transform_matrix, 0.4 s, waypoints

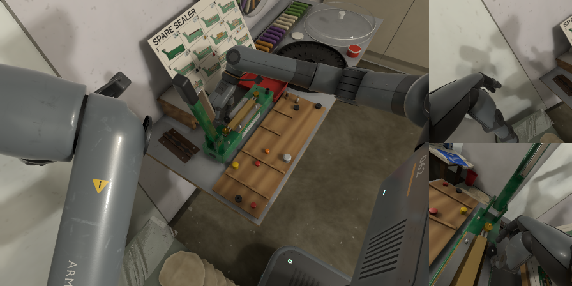R 601 -281 934, -1 6 -100, 25 97 5, 17, tips 17 23 124, 25 68 125, 6 43 75, -13 40 67. L 585 167 1311, 0 0 -100, -100 0 0, 96, tips 17 13 122, 29 -106 123, 6 -107 125, -18 -107 121. Base. Camera 265 214 1660, 34 -44 -83, -85 -53 -7
right matrix: -0.969 0.247 -0.012 0.601 0.245 0.968 0.057 -0.281 0.026 0.052 -0.998 0.934; gripper: 0.017; thumb: 0.017 0.023 0.124; index: 0.025 0.068 0.125; middle: 0.006 0.043 0.075; ring: -0.013 0.040 0.067
left matrix: 0.001 -1.000 0.000 0.585 -1.000 -0.001 -0.001 0.167 0.001 0.000 -1.000 1.311; gripper: 0.096; thumb: 0.017 0.013 0.122; index: 0.029 -0.106 0.123; middle: 0.006 -0.107 0.125; ring: -0.018 -0.107 0.121
base: 0.000 0.000 0.000

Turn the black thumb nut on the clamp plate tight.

right matrix: -0.969 0.248 -0.013 0.581 0.246 0.967 0.057 -0.298 0.026 0.053 -0.998 0.934; gripper: 0.014; thumb: 0.017 0.025 0.124; index: 0.026 0.068 0.125; middle: 0.006 0.044 0.075
left matrix: 0.001 -1.000 0.002 0.584 -1.000 -0.001 -0.001 0.167 0.001 -0.002 -1.000 1.311
